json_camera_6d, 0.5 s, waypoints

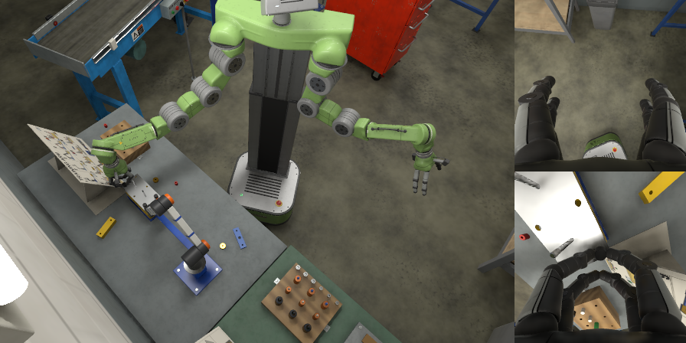R -596 40 1536, -3 51 86, -93 31 -21, 13, tips 19 -14 147, 18 15 147, -18 4 144, -18 -8 144. L 717 31 1456, 39 68 62, -61 69 -38, 126, tips 18 74 147, 18 -74 147, -18 -74 147, -18 74 147. Base. Camera 1505, 4 -51 -86
{"right": {"position": [-0.596, 0.040, 1.536], "rotation": [0.369, 0.807, -0.461, -0.929, 0.305, -0.209], "gripper": 0.013, "thumb": [0.019, -0.014, 0.147], "index": [0.018, 0.015, 0.147], "middle": [-0.018, 0.004, 0.144], "ring": [-0.018, -0.008, 0.144]}, "left": {"position": [0.717, 0.031, 1.456], "rotation": [0.687, 0.236, -0.687, -0.614, 0.695, -0.375], "gripper": 0.126, "thumb": [0.018, 0.074, 0.147], "index": [0.018, -0.074, 0.147], "middle": [-0.018, -0.074, 0.147], "ring": [-0.018, 0.074, 0.147]}, "base": [0.000, 0.000, 0.000]}

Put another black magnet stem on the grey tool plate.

{"right": {"position": [-0.595, 0.041, 1.540], "rotation": [0.369, 0.811, -0.454, -0.929, 0.306, -0.209], "gripper": 0.004, "thumb": [0.019, -0.012, 0.146], "index": [0.018, 0.012, 0.146], "middle": [-0.018, 0.002, 0.143], "ring": [-0.018, -0.006, 0.143]}, "left": {"position": [0.718, 0.031, 1.456], "rotation": [0.688, 0.236, -0.687, -0.614, 0.694, -0.376], "gripper": 0.126, "thumb": [0.018, 0.074, 0.147], "index": [0.018, -0.074, 0.147], "middle": [-0.018, -0.074, 0.147], "ring": [-0.018, 0.074, 0.147]}, "base": [0.000, 0.000, 0.000]}
